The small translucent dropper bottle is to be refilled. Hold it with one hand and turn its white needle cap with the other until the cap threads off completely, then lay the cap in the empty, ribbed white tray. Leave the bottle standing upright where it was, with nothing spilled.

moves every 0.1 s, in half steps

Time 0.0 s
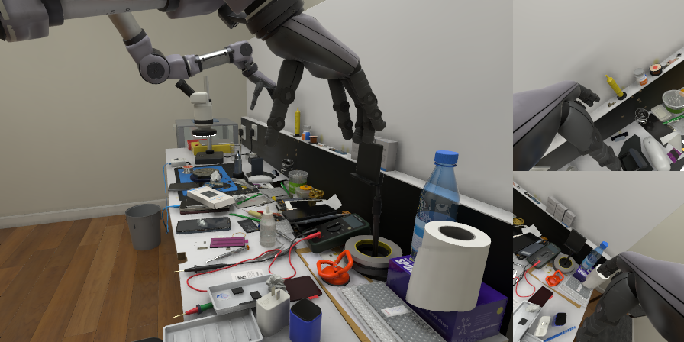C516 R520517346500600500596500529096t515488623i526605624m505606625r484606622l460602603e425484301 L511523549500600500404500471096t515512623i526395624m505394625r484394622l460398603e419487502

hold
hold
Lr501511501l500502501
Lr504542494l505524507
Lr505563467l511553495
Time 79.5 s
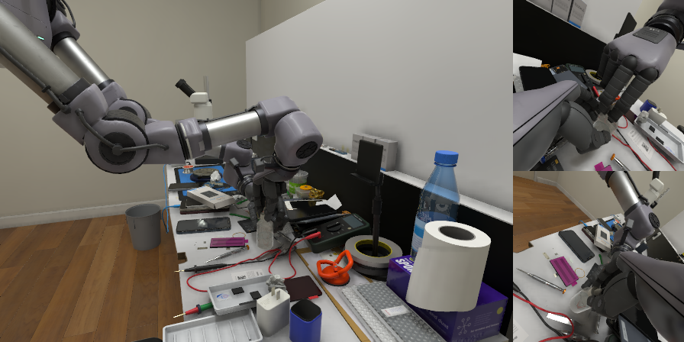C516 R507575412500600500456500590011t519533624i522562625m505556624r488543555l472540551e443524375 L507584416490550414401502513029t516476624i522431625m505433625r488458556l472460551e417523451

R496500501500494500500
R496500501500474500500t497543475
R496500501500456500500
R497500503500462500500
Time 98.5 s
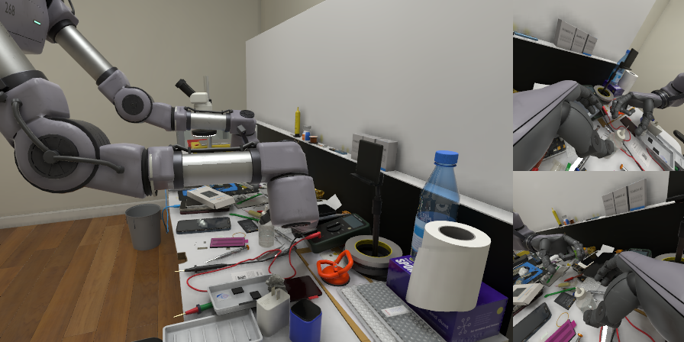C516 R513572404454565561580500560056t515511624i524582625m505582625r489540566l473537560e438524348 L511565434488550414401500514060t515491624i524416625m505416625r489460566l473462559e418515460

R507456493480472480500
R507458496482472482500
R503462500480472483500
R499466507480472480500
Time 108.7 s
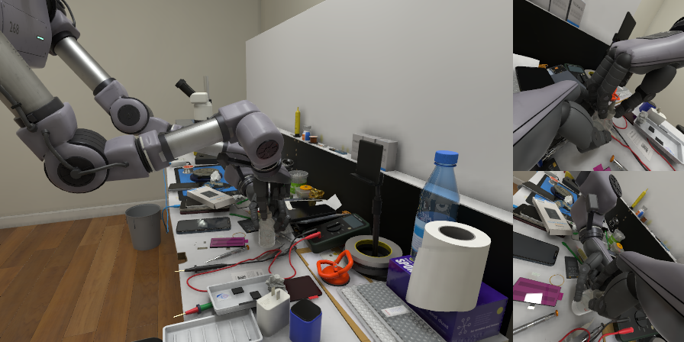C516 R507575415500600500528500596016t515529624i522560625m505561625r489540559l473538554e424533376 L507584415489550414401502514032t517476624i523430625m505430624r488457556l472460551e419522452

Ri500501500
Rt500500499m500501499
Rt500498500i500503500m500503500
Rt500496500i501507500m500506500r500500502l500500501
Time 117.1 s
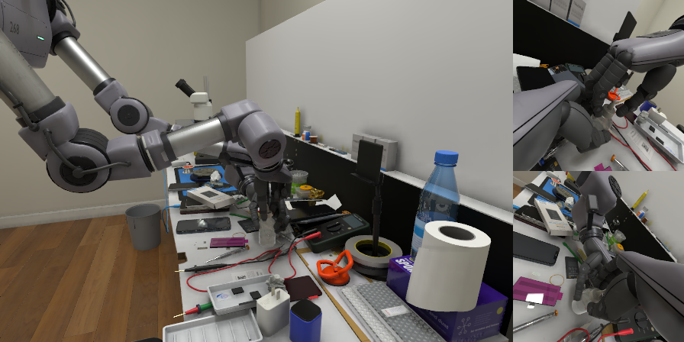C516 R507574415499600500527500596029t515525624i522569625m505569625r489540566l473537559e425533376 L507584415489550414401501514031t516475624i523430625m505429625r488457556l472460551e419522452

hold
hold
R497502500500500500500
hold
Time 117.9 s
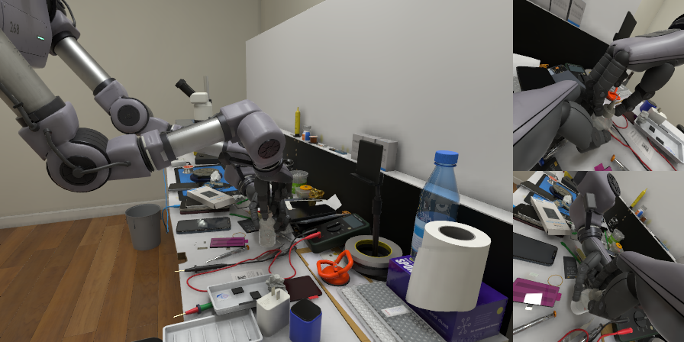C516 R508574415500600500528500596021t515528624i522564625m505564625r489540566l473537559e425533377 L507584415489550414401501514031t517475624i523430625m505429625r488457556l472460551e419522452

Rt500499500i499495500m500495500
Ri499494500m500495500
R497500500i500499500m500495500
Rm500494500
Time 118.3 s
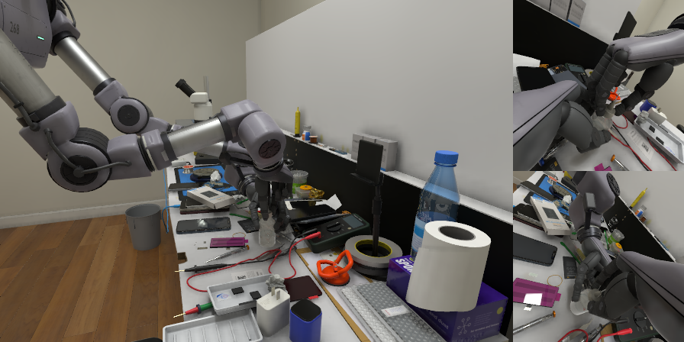C516 R508574415500600500528500596018t515527624i522561626m505559626r489540566l473537559e425533377 L507584415489550414401501514031t517475624i523430625m505429625r488457556l472460551e419522452

Rt500504500i500495499m500498499
Rt501510498i499492498m500496497r500500498l500500498
Rt501513497i499491497m500495496r500500497
Rt501511497r500500497l500500497
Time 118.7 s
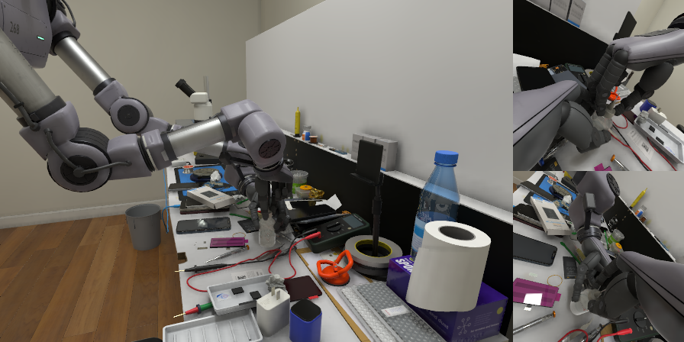C516 R508574415500600500528500596015t515528624i522560626m505558625r489540564l473538558e425533377 L507584415489550414401501514031t517475624i523430625m505429625r488457556l472460551e419522452

R497502497500492500500r500500497
R496500499500476500500m500495498r500500497l500500498
R497500500500448500500t501511497r500500497l500500498
R499502499500416500500t501513496i499491497m500494497r500500497l500500498
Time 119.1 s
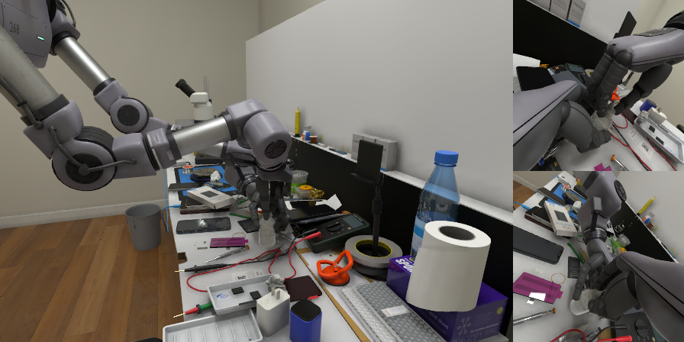C516 R507575415500600500511500599015t515528624i522560626m505558625r489540560l473538555e430531376 L507584415489550414401501514031t517475624i523430625m505429625r488457556l472460551e419522452

R500500497500394500500t501515496i499490497m500493497r500501497l500501498
R497500497500390500500r500501497l500501498
R497500497500388500500m500494498l500501498
R499500499500390500500i499488496r500501498l500501498
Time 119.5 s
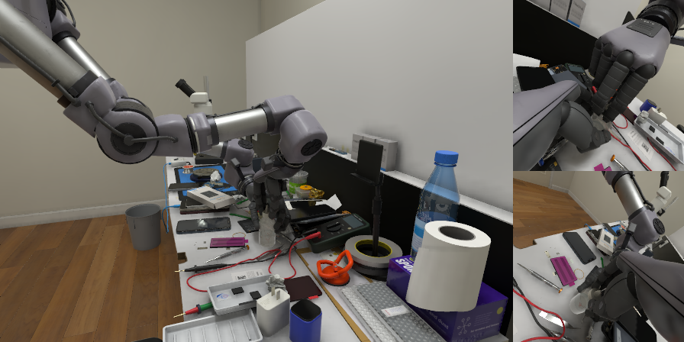C516 R508574415501600500438500579014t515529624i522561626m505557625r488541557l473539553e448519379 L507584415489550414401501514031t517476624i523430625m505429625r488457556l472460551e419522451

R499500499499400501500
R499500499499416501500
R499500499500442500500
R499500499499470499500
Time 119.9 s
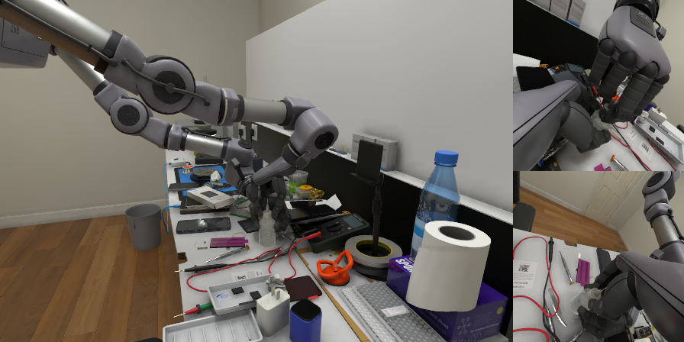C516 R508574415499600501405499532014t515530624i522561626m505557625r488542556l472539551e461500388 L507584415489550414401501514031t517475624i523430625m505429625r488457556l472460551e419522451

hold
hold
hold
R501502499499504499500t500508498i499492498m500497499l500501500
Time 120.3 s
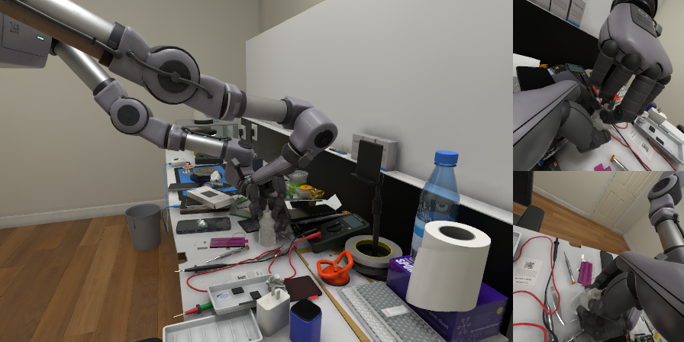C516 R507574415500600500404500527014t515530624i522561626m505557625r488542556l472539551e462497389 L507584415489550414401501514031t517475624i523430625m505429625r488457556l472460551e419522452

R501502499500512500500t500501500i500499500m500499500l500501500
R501502499500534500500t500499500i500501500m500501500l500499500
R500502497499558499500l500499500
R497502497499580499500t500499500i500500499m500500499
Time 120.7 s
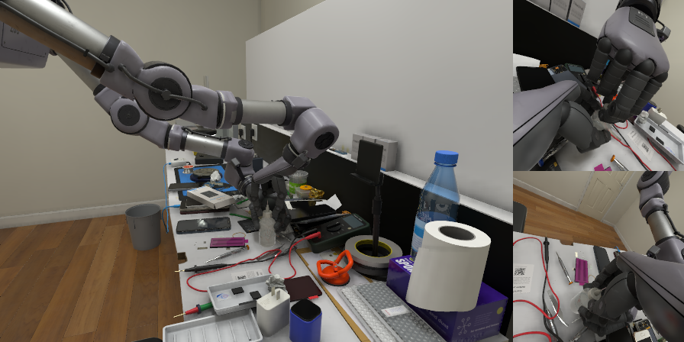C516 R508574415500600500412500547018t515529624i522564627m505560626r488542556l473539551e458506385 L507584415489550414401501514031t517475624i523430625m505429625r488457556l472460551e419522452

R497502500500596500500t500498500
R497502500500604500500t500496500i500503499m500503499
R497502500500606500500t500495500i501507499m500509499r500499504l500499503
R497502500501604499500r500498506l500499505
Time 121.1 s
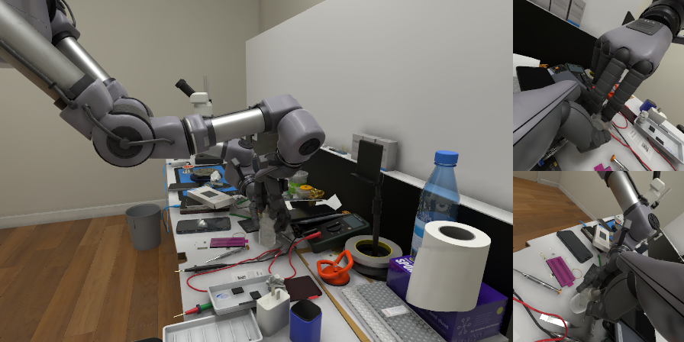C516 R508574415500600499462501593025t515525624i522567625m505564625r488542556l473539552e443524377 L507584415489550414401501514031t517475624i523430625m505429625r488457556l472460551e419522452

R497502500503602500500t500499500i500503500m500505500r500498508l500500506
R496502501503584500500t500501500i500499500l500500505
R497502500501564499500t500502500r500500504
R496500501501538499500m500499500
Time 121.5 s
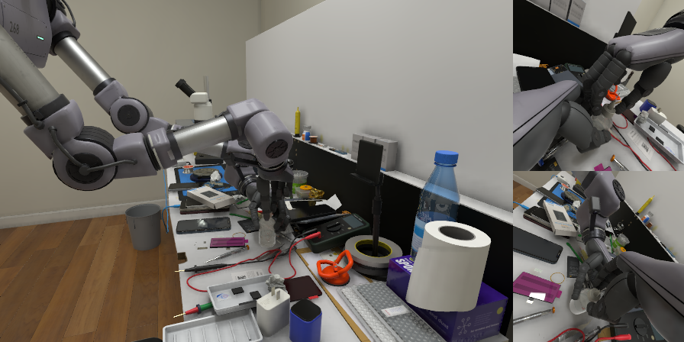C516 R508574415500600500522500597029t515525624i522569625m505569625r489540565l473538559e427532376 L507584415489550414401501514031t517475624i523430625m505429625r488457556l472460551e419522452

R497500500500514500500
R497500500
hold
Ri500499500m500499500
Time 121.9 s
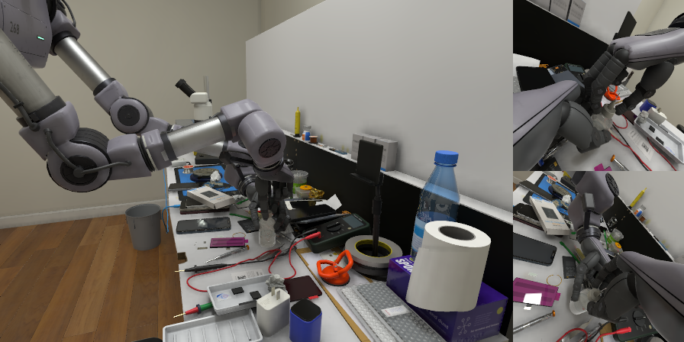C516 R508574415500600500528500596028t515525624i522569625m505568625r489540566l473538559e425533376 L507584415489550414401501514031t517475624i523430625m505429625r488457556l472460551e419522452

R496502501t500504500i500495500m500496500
R494502503
Rt500504500i500495500m500496500
R494502500t500499500i500495500m500496500
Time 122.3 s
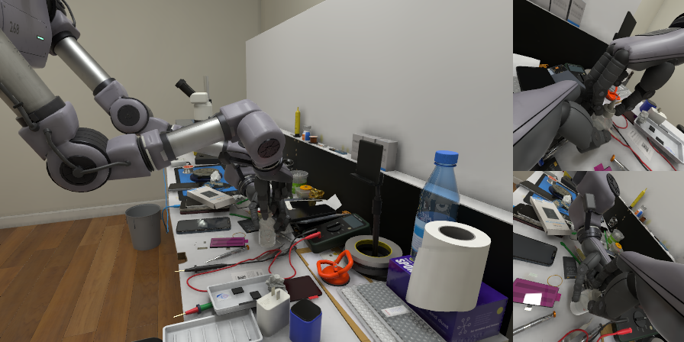C516 R508574415500600500528500596021t515527624i522564625m505564625r489540566l473538559e425533377 L507584415489550414401501514031t517475624i523430625m505429625r488457556l472460551e419522452

Ri500495500m500496500
Ri500495500m500496500
Ri500499500m500496500
Rm500495500
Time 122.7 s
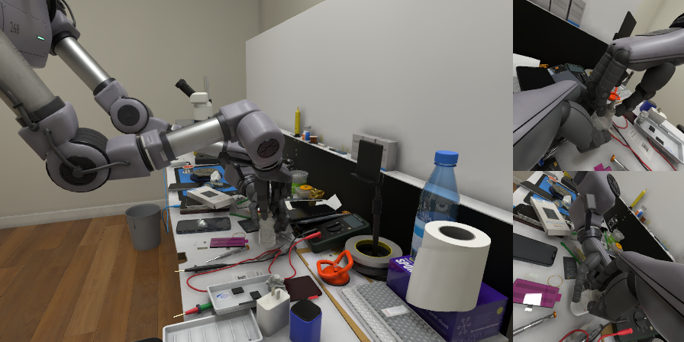C516 R507574415500600500528500596019t515526624i522560626m505560625r489540566l473538559e425533377 L507584415489550414401501514031t517476624i523430625m505429625r488457556l472460551e419522452

Rt500504499i500497499m500499499
Rt501510498i499494498m500497498r500500498l500500499
Rt501514497i499492498m500495497r500500497l500500497
R499502499500498500500t501510498i499493498m500495498
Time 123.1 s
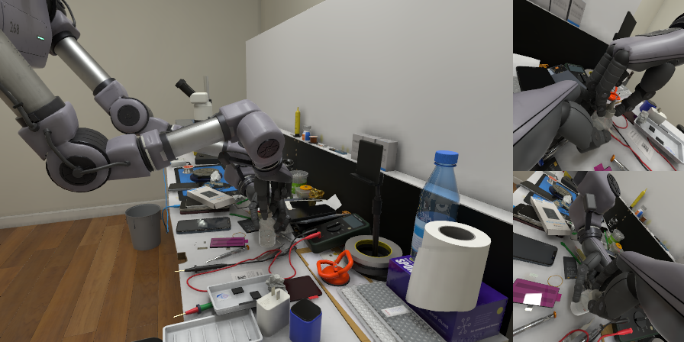C516 R507574415500600500528500596016t515528624i522559625m505559625r489540564l473538558e425533377 L507584415489550414401501514031t517475624i523430625m505429625r488457556l472460551e419522452

R497502500500484500500r500500497l500500498
R497500500500464500500r500500497l500500498
R497500500500432500500t500510497l500500498
R499502499500404500500t500512497i499492498m500495498r500501497l500500498
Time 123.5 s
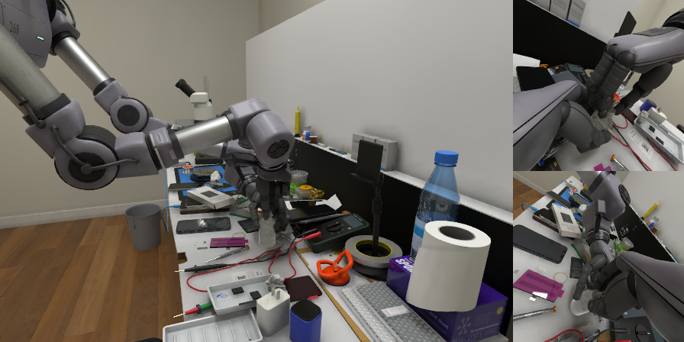C516 R507574415500600500502500600015t515528624i522559626m505558625r489540560l473538555e431531375 L507584415489550414401501514031t517475624i523430625m505429625r488457556l472460551e419522452

R499500499500390500500t501514496i499492497l500501498
R499500499500388500500i499491497m500494498r500501497l500501498
R500500500500386500500r500501498l500501498
R500500500499390501500t500514496l500501498
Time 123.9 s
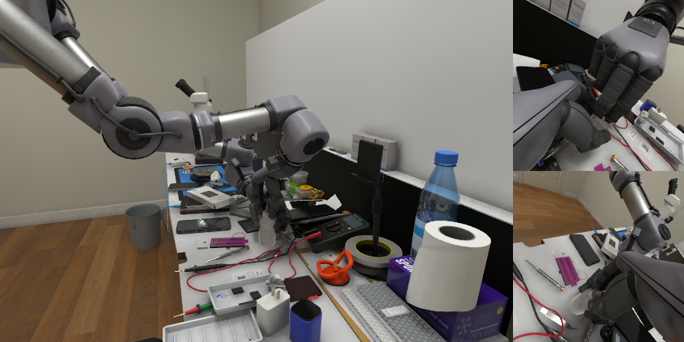C516 R507574415501600500430500572015t516529624i522560626m505558625r488542557l473539552e450517380 L507584415489550414401501514031t517475624i523430625m505429625r488457556l472460551e419522452

R500500500499408501500
R499500501500428500500i499490496r500501499l500501499
R497500500500458500500
hold
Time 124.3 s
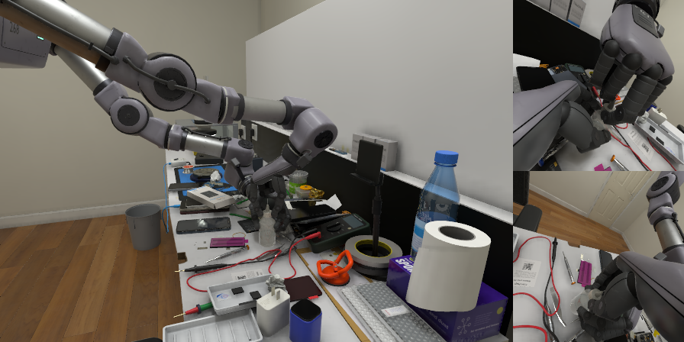C516 R507574415500600501404499528015t516529624i522560625m505558625r488543556l472540551e461499388 L507584415489550414401501514031t517475624i523430625m505429625r488457556l472460551e419522452

hold
hold
R500502503499504499500t500510498i499493498m500496498 Lt504455478i498527490m500525489
R503502503499512499500t500503499i500497499m500498499
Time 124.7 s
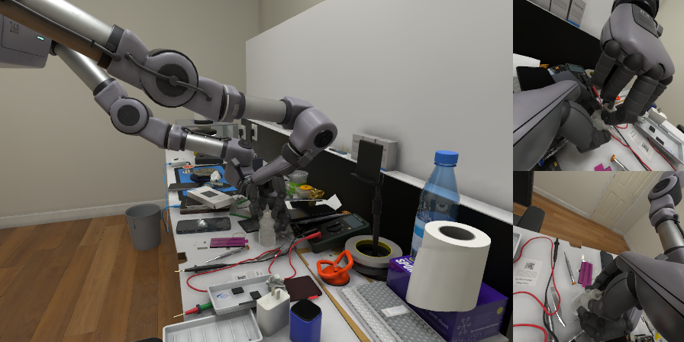C516 R507574415500600500404500528015t515529624i522560625m505558625r488543556l472540551e462499388 L507584415489550414401501514031t517475624i523430625m505429624r488457556l472460551e419522452

R503502503500534500500t500499500i500501500m500501500
R499502501500558500500
R497502500500580500500t500499500
R497502500500596500500t500499500i500500499m500500499
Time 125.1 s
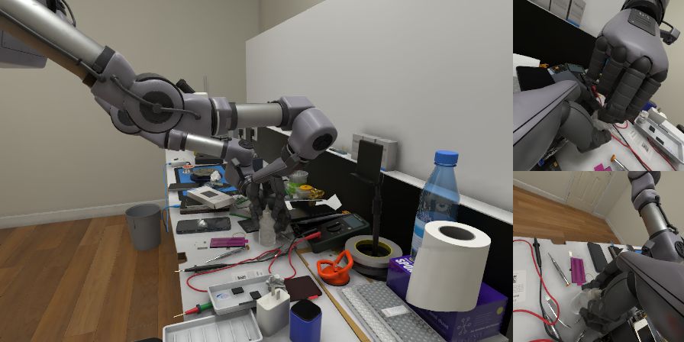C516 R508574415500600500420500560018t515528624i522563626m505560625r488543556l472540551e454511383 L507584415489550414401501514031t517476624i523430625m505429624r488457556l472460551e419522452

R497502500500602500500t500497500i500502500m500503500
R494502500501604499500t500495500i501506499m500507500r500499503l500499502
R496502501501604499500t500496500i501506499m500507500r500499505l501498505
R497500500503602500500t500499500i500504500m500505500r500499505l501497506
